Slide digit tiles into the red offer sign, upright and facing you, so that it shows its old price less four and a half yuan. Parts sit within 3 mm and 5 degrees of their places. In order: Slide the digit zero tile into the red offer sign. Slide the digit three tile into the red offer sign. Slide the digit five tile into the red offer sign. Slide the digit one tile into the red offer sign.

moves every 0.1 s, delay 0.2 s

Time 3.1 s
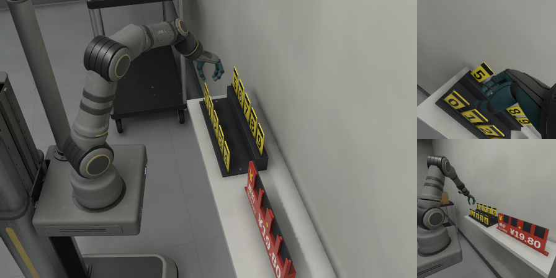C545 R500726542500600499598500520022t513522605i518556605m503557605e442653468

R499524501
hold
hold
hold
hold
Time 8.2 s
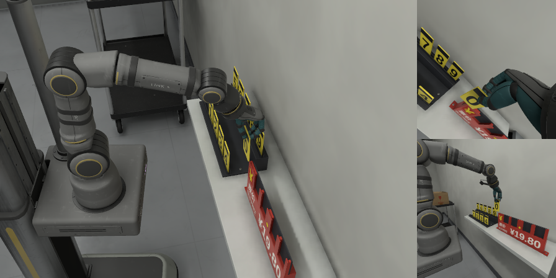C545 R525705453496600500597504523000t513531604i517544603m504544603e425647446

R522497422
R522497422
R522497422
R522498421500500500500
R522500423
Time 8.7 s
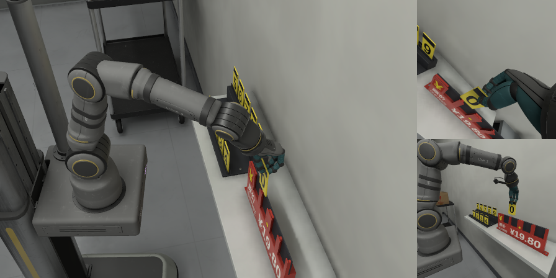C545 R534703420496600499597504524000t513531604i517544603m504544603e443651443

R520502428
R517504437
R513506452
R509508467
R505507481
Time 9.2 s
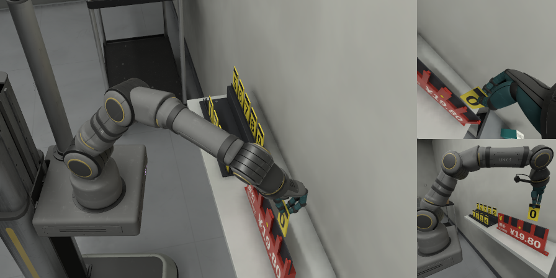C545 R542703394495600499597505524000t513531604i517544603m504544603e458660433

hold
hold
hold
hold
hold
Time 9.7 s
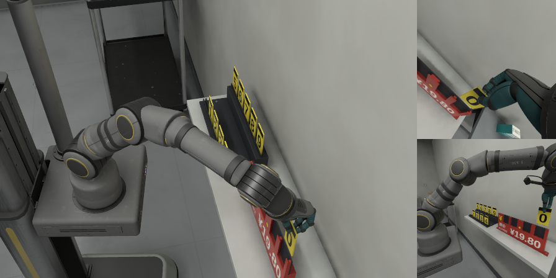C545 R544705386496600499597504524000t513531604i517544603m504544603e462665427

hold
hold
R500500501
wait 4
R500500500
R499502500500500501500
R498503500499501501500
R498504500499501502500
R498505501
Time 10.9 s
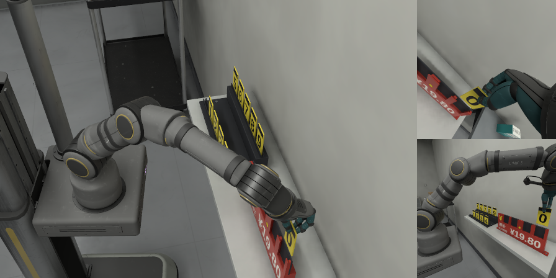C545 R544706386495600499597505524000t513531604i517544603m504544603e462665428

R499506501500501501500
R499507500
R500507500
R500507500
R500506500
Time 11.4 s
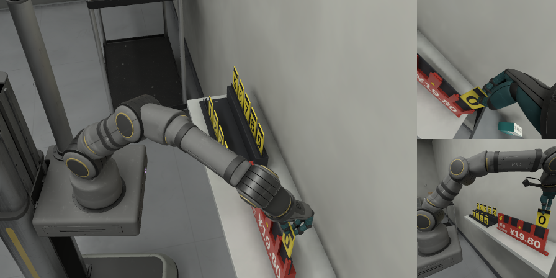C545 R543708386494600498597506523000t513531604i517544603m504544603e462664428

hold
hold
hold
hold
R500508500
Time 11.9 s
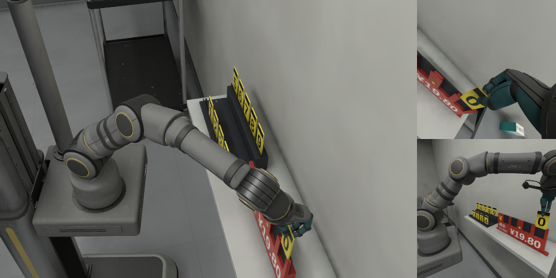C545 R543710386494600499597506523000t513531604i517544603m504544603e462664429

R500517500
R500527500
R500532500
R500532500
R500527500
R500518500
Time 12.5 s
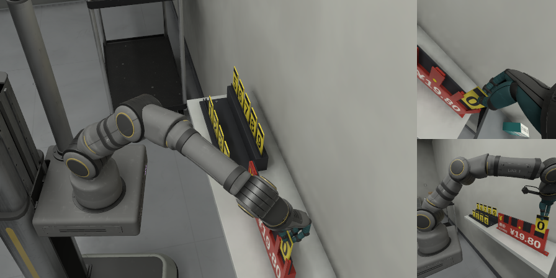C545 R543716386494600499597506523000t513531604i517544603m504544603e462664429

hold
hold
hold
hold
Rt499500500i500500501m500500501
Rt501500500i500500501m500500501
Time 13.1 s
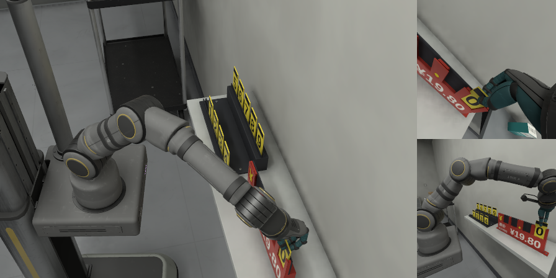C545 R543723386494600498597506523000t512531604i517544603m504544603e462665429

R500500500t500499500i500501500m500501500
Rt500499500i500501499m500501499
R500497500t500498499i500503499m500502499
R500495500t500497500i500503500m500503500
R500492502t500494500i500508501m500508501
R498489507t500494501i500508502m500509502
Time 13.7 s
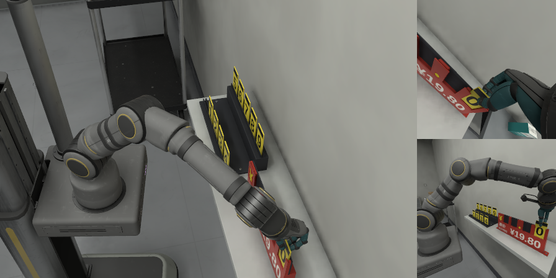C545 R543723386494600499597506523005t512529604i517547603m504546603e462665429

R494487520e491487516
R490487534i500504501m499504501
R485490550
R481493561
R478497567500500500500
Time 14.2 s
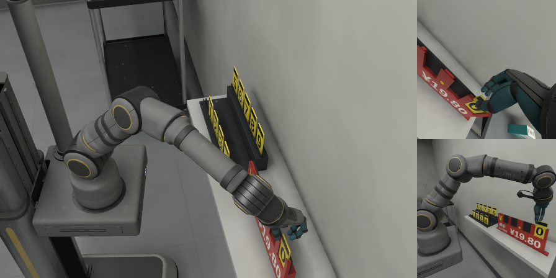C545 R541719392494600498597506523020t512523605i517555605m504555605e460662432

R478500570
R477503571500500499500
R478505570
R477506571501500499500
R478506571501500499500
